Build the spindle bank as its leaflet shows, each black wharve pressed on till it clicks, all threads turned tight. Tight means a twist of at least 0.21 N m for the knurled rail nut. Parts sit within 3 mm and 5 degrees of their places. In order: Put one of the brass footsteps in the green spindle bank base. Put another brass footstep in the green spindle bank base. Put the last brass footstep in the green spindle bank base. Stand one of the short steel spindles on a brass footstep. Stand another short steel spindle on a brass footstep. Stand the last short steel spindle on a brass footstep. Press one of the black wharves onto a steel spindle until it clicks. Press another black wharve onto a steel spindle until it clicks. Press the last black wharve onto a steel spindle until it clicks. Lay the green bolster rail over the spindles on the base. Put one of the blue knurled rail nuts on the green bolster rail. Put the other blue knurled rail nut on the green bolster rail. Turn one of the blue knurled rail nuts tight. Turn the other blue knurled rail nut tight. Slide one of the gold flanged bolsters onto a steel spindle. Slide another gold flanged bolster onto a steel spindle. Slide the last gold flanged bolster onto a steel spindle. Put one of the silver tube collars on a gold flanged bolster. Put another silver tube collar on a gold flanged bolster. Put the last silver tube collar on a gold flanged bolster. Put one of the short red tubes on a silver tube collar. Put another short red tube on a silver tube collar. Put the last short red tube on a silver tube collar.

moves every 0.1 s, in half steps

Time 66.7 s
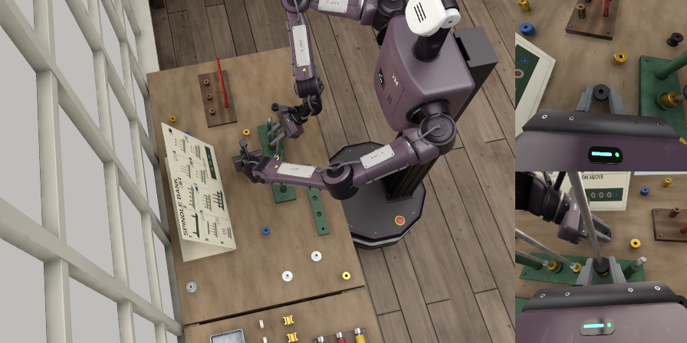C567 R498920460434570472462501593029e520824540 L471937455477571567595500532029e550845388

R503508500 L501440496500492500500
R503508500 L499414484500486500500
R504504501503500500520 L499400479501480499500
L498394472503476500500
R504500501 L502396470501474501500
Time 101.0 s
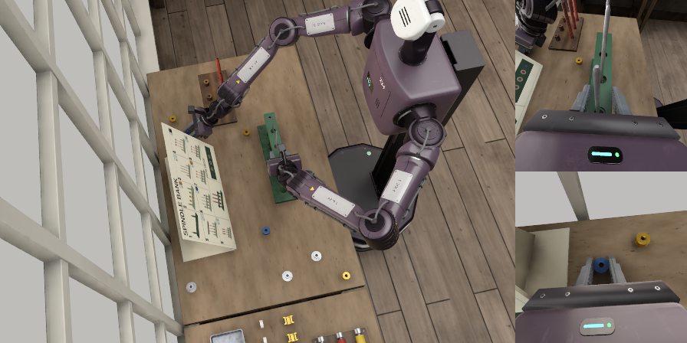C567 R414937473431571485478500598028e511842522 L504906440484564575598501521040e571827345

L500496503
L500496500
L500496497
L501496496
L503496494
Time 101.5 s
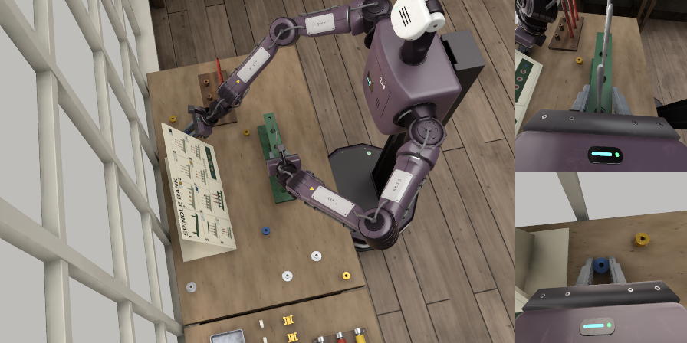C567 R414937473431571485479500598028e511842522 L504906440484564575598500521040e571827345

L506494497
L507492499
L508492500
L508492503
L507492504
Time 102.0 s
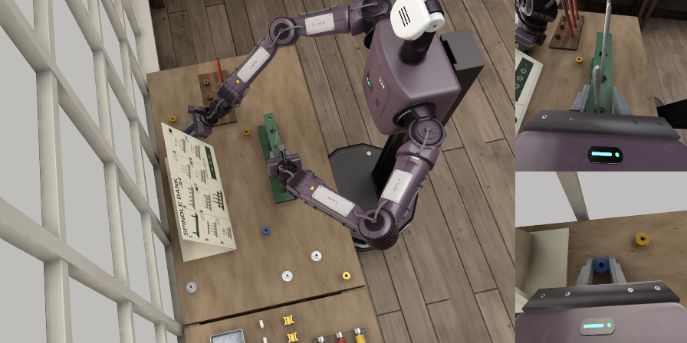C567 R414937473431571485479500598028e511842522 L504906440483565574598501521040e571827345

L504492507
L503492506
L501494504
L501496501
L504496499
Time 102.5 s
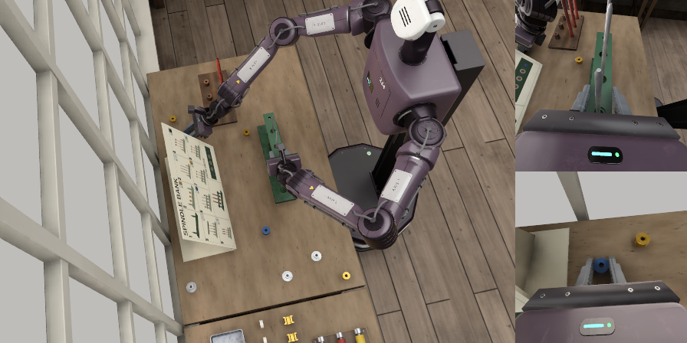C567 R414937473431571485479500598028e511842522 L504906440484565574598500521040e570827346

L506496497
hold
hold
L504494501
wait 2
L500498503499500496500
L499502504497500491500
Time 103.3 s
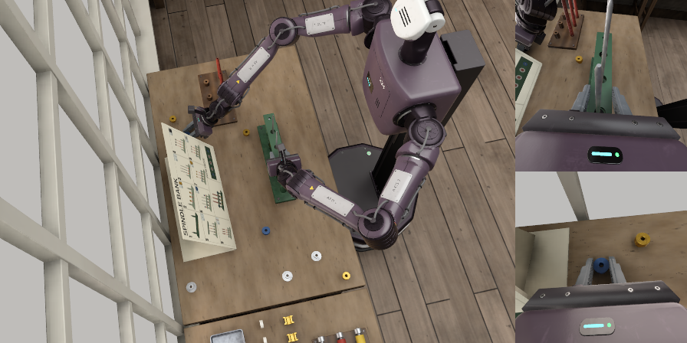C567 R414937473431571485479500598028e511842522 L504907440485566573598499521040e570827346

L499506504497500494500
L500510503
L501512501
L503510503504500501500
L506506500507500507500
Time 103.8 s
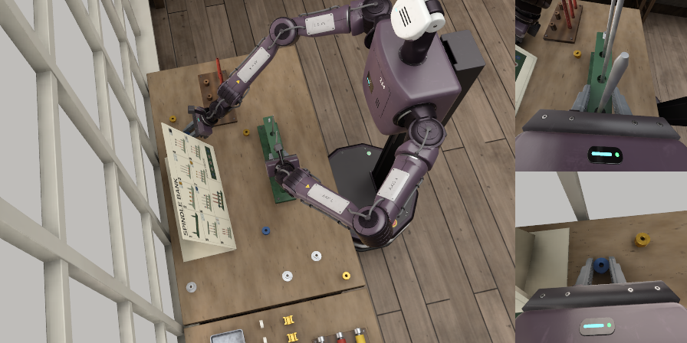C567 R414937473431571485479500598028e511842522 L504911440487568572598497521040e568828348

L507504499510500510500
L507502499507500507500
L504500499
L504498501
hold
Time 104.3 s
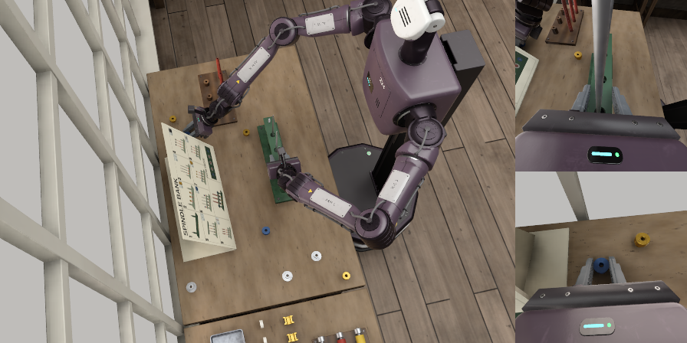C567 R414937473431571485479500598028e511842522 L504913440483565574598501521040e570830347

hold
R511474503500496500500 L504500501500500500518
R521450505500490500500
R547440510500484500500
R575444514500478500500e507450591
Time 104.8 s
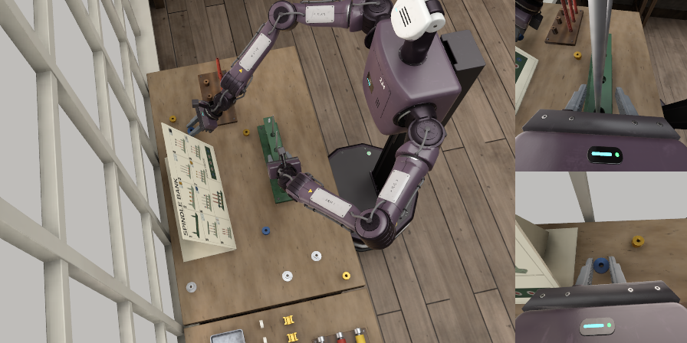C567 R422928474433571479470500595028e510834532 L504913440484565575598500521058e569831347

R588444512500474500500e517456595
R589448511500474500500e522456582
R593456510500476500500e527464580
R596458510499476499500e537482581 L501494496
R597460508499474499500e541486577 L504474487
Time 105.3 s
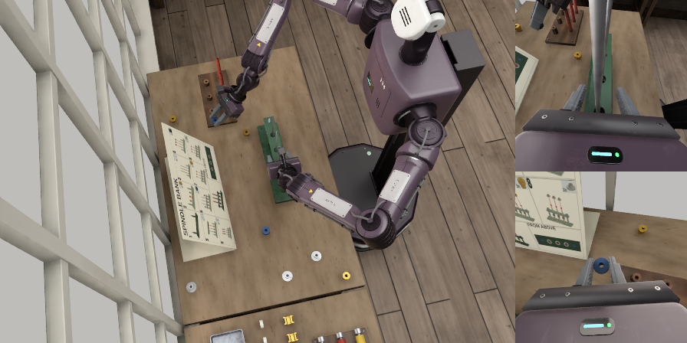C567 R447915477440571464449500586028e518824557 L505912439484565574598500521058e570831346

R597460508500472500500 L509452472
R600462506500472500500e547492563 L511442445497490500500
R602468504500472500500e552506564 L514448422496482499494
R602470504499470501500e554502559 L508472405497476500500
R603474506500468500500 L500504397497472497500
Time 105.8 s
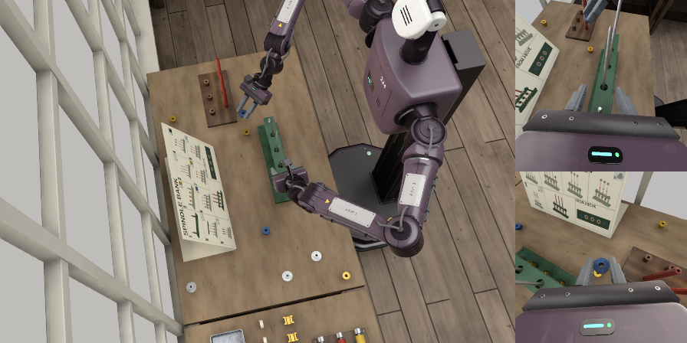C567 R474906479451570448427500569028e533822576 L507901420473567570593501536052e586824339

R603478506500468500500 L491532397497472497500
R600484506500470500500e562512543 L481548401496472499500
R585490507500474500500 L477558408496474499500
R568494507500480500500 L471562413496476499500
R547496502499486499500 L466566416497478497500
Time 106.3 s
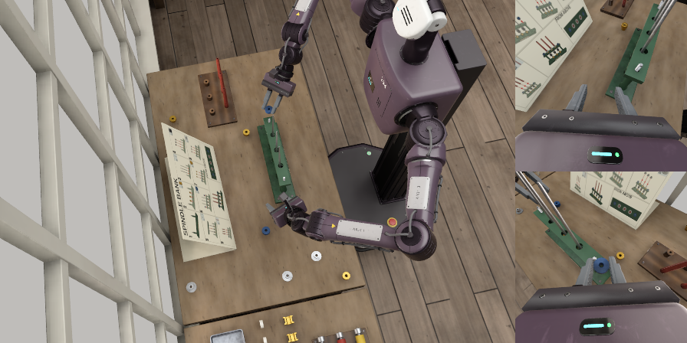C567 R496902480464570439413500550028e548823587 L500916394459569559582500557052e594827337

R530500502499490499500 L464566420499480499500
R517500503500494500500 L468554436497484500500
R510498502 L475538454497488500500e472510508
R507498502 L483524472499492499500
L490512481497494500500
